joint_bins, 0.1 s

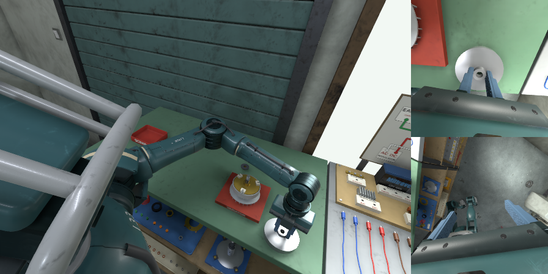R joints -15 133 38 94 -46 101 -151, 384 -318 322, 0 0 -100, 0 -100 0, 110. L joints 96 27 -100 80 96 -83 95, 532 127 35, 0 -1 -100, 68 -73 1, 27. Torso joints 335. Base. Camera 202 -155 633, 17 80 -58, 98 -18 4

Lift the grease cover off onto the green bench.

128 128 128 128 128 128 128 255 128 128 128 128 128 128 128 98 128 128 128 128
